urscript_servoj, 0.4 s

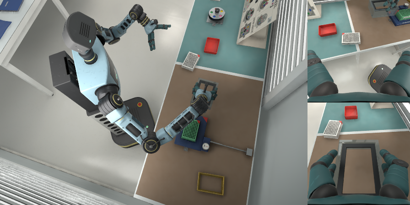R joints 30 50 -23 95 82 -63 55, 583 -241 133, 48 57 -66, 77 -64 1, 96, tips 19 -56 131, 19 56 131, -19 66 128, -19 -66 128. L joints 13 29 0 133 -120 93 -103, 455 151 201, 46 -57 -68, -77 -64 1, 112, tips 19 95 113, 19 -95 113, -19 -92 115, -19 93 114. Torso joints 728. Base. Camera 263 -648 1218, 1 38 -93, 94 -32 -12
servoj([0.5195, 0.8796, -0.3943, 1.6599, 1.4339, -1.0938, 0.9609]) # right
rq_move(36) # right
set_thumb([0.019, -0.056, 0.131]) # right
set_index([0.019, 0.056, 0.131]) # right
set_middle([-0.019, 0.066, 0.128]) # right
set_ring([-0.019, -0.066, 0.128]) # right
servoj([0.2219, 0.5020, -0.0024, 2.3259, -2.0936, 1.6166, -1.8003]) # left
rq_move(0) # left
set_thumb([0.019, 0.095, 0.113]) # left
set_index([0.019, -0.095, 0.113]) # left
set_middle([-0.019, -0.092, 0.115]) # left
set_ring([-0.019, 0.093, 0.114]) # left
set_torso([0.728])
set_base([0.000, 0.000, 0.0000])

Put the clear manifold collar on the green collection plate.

servoj([-0.0341, 1.1805, 0.0483, 1.7952, 1.8009, -1.0458, 0.6945]) # right
rq_move(35) # right
set_middle([-0.019, 0.013, 0.129]) # right
set_ring([-0.019, -0.013, 0.129]) # right
servoj([0.2223, 0.5023, -0.0035, 2.3251, -2.0955, 1.6163, -1.8001]) # left
set_thumb([0.019, 0.094, 0.112]) # left
set_middle([-0.019, -0.094, 0.113]) # left
set_ring([-0.019, 0.095, 0.112]) # left
set_base([0.000, 0.000, 0.0002])
